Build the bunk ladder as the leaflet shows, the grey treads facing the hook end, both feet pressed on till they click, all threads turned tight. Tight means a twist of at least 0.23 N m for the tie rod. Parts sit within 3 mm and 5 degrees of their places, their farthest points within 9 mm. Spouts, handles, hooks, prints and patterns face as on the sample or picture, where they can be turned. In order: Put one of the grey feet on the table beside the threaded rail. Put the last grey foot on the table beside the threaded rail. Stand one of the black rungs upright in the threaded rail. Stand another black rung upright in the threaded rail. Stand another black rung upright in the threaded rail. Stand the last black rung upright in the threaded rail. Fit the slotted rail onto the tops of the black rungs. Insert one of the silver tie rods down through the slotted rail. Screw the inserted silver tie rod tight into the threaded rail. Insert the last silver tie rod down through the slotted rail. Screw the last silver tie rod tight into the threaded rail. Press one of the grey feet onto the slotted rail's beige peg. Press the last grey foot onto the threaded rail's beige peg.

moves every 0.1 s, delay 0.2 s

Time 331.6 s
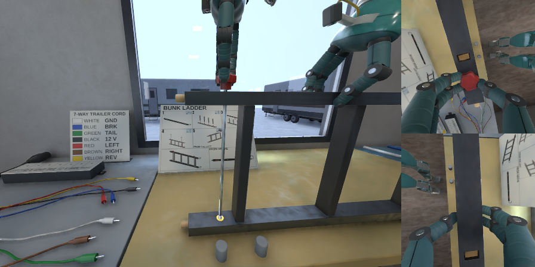C515 R564501320475596509490488599036t500475645i512528646m488527646e625456257 L510492317498600502461501408024t500524645i512481647m488484646e444446286 E500514

L499500499500553501500e500503502
L498500499500553501500
L498499499499554501500
L498499500499554501500
L497500500500553501500e499502500
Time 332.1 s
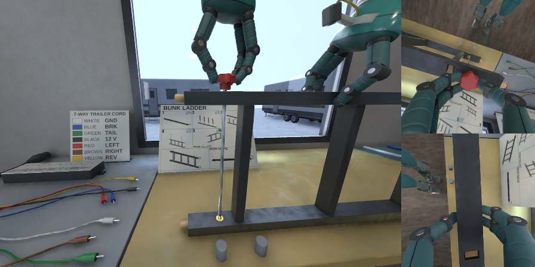C515 R563500321475596509490488599036t500475645i512528646m488527646e625456258 L511491317499600501401499484024t500524645i512481647m488484647e444449287 E500514

L497500500501553501500
L497499500500553501500e499497499
L497499500500553501500e498494498
L497499501500554501500
L497499501500554501500
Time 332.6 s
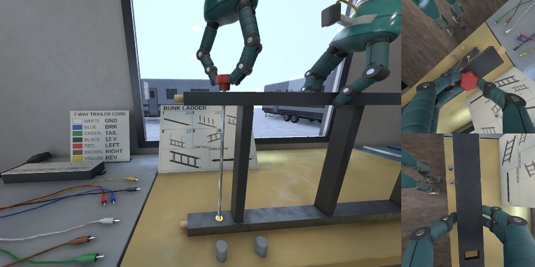C515 R563500321474596509490488599036t500475645i512528646m488527646e625456258 L511492316499600501433498574024t500524645i512481647m488484647e444449287 E500514

L497499500501553501500e499502501
L497499500501553501500
L498499500500554501500e498494498
L498499501500554501500
L498499501501553500500e498498500
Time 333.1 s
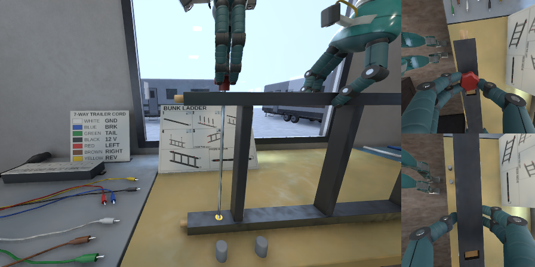C515 R563500321474596509490488599036t500475645i512528646m488527646e625456258 L511492316498600501517499598024t500524645i512482647m488484647e445451287 E500514

L499499501501549500500t500491497i500509497m500507497
L499499500501531500500t500497499i500503499m500502499
L499499500500511500500t500501500i500499500m500499500
L500499500500502500500t500502500i500498500m500498500
Lt500503500i500496500m500496500
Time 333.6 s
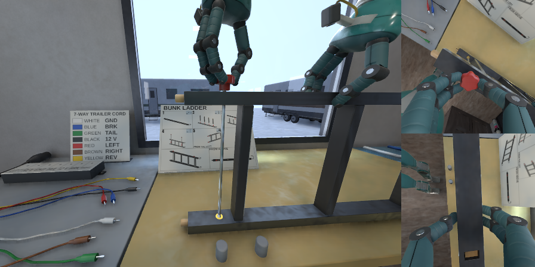C515 R564500321475596509491488599036t500475645i512528646m488527646e625456258 L510491316498600501582501558026t500526645i512481647m488484647e444450287 E500514

Lt500504500i500496500m500495500
L499500500t500508500i500489500m500485500
Lt500505500i500491500m500484500
Lt500502500m500490500
Lm500497500
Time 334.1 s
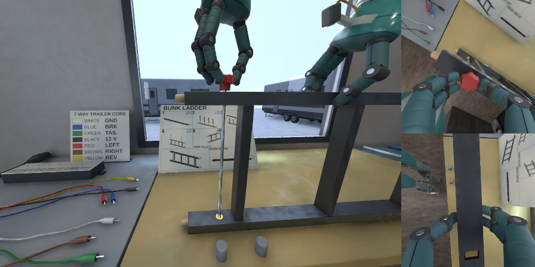C515 R564500321475596509491488599036t500475645i512528646m488527646e625456258 L510491317498600501582501558043t500533645i512472647m488472647e444450287 E500514

L500500499500496500500
L500500499500477500500
L500500500500457500500m500501500e500494498
L501499500500447500500
L501499500500445499500
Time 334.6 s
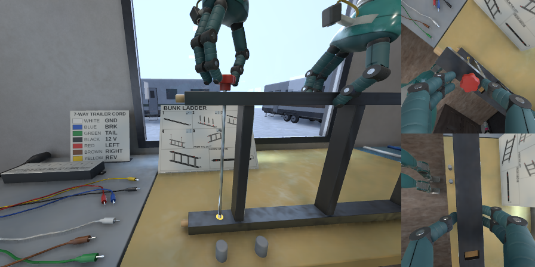C515 R564500321475596509491488599036t500475645i512528646m488527646e625456258 L510492317498600501558500581046t500532645i512469647m488469647e444449287 E500514

L500500499500445499500
L499499499500445500500e499492498
L500499499500445500500
L501500500500445499500
L500500500500445499500e500493498
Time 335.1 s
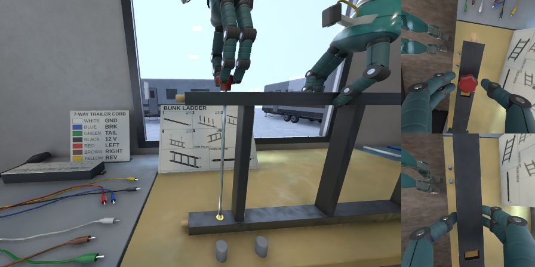C515 R564500321475596509491488599036t500475645i512528646m488527646e625456258 L510491317498600501460498592046t500532645i512469647m488469647e444446286 E500514

L500499499500445500500
L500499499500444500500
L500500500500445499500e499492497
L500500500500445499500
L500499499500445499500
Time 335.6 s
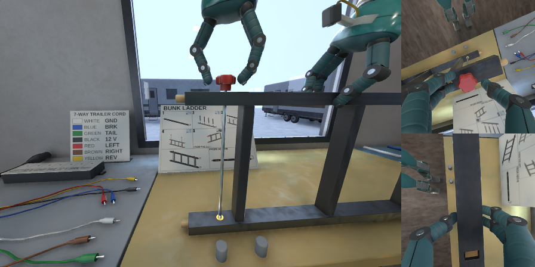C515 R564500321475596509491488599036t500475645i512528646m488527646e625456258 L510492317498600501401498512046t500532645i512469647m488469647e444443285 E500514

L500500499500445499500
L500500500500445500500e501491496
L500500500500445500500
L501499499500445499500
L500500499500445499500e501491496
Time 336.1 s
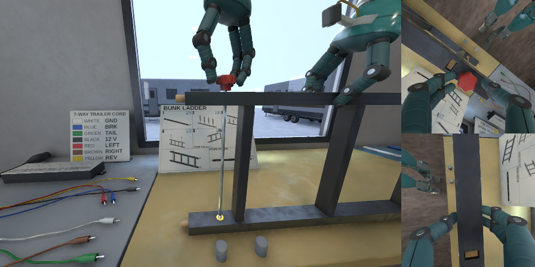C515 R564500321475596509491488599036t500475645i512528646m488527646e625456258 L510491317498600502439500421046t500532645i512469647m488469647e444439283 E500514

Rt500532486i500472490m500472490 L500500500500444499500
L500499500500444499500
L500500500500445500500e503489494
L500500499500446500500
L500500499500445499500
